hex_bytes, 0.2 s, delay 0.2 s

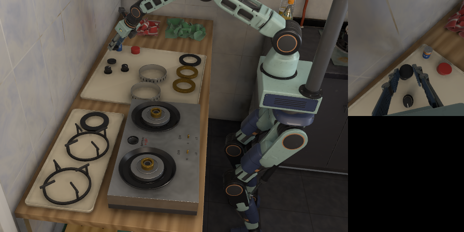R -245 882 1641, -46 82 34, 60 0 80, 44. Base. Camera 1785, 3 62 78, 100 -5 0

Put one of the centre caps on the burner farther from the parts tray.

6A36346788737F7768B97800800800
